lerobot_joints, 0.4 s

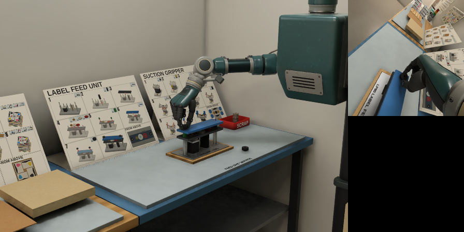R joints 64 34 -75 86 92 -59 -42, 547 -6 135, 1 0 -100, 9 100 0, 9, tips 13 30 124, 16 63 126, 7 44 66, -10 41 58, -22 40 53. Torso joints 770. Base. Camera -529 1175 597, 67 -70 -26, -72 -69 0
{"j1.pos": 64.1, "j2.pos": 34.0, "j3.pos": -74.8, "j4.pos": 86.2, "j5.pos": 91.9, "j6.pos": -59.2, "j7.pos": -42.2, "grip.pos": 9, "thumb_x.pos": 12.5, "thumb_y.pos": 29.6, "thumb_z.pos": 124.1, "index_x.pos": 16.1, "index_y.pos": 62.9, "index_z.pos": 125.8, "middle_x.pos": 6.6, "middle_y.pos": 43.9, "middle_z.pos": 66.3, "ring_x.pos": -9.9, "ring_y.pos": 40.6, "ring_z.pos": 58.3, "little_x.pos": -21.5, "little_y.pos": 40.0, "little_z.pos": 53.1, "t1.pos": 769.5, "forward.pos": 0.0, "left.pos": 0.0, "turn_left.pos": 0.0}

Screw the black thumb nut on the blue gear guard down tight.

{"j1.pos": 60.4, "j2.pos": 37.9, "j3.pos": -75.1, "j4.pos": 102.3, "j5.pos": 54.6, "j6.pos": -55.3, "j7.pos": 19.9, "grip.pos": 0, "thumb_x.pos": 18.4, "thumb_y.pos": 45.7, "thumb_z.pos": 119.2, "index_x.pos": 18.2, "index_y.pos": 46.4, "index_z.pos": 120.4, "middle_x.pos": 6.6, "middle_y.pos": 44.9, "middle_z.pos": 62.6, "ring_x.pos": -9.9, "ring_y.pos": 41.8, "ring_z.pos": 55.9, "little_x.pos": -21.5, "little_y.pos": 40.8, "little_z.pos": 51.8, "t1.pos": 768.8, "forward.pos": -0.1, "left.pos": 0.0, "turn_left.pos": 0.0}
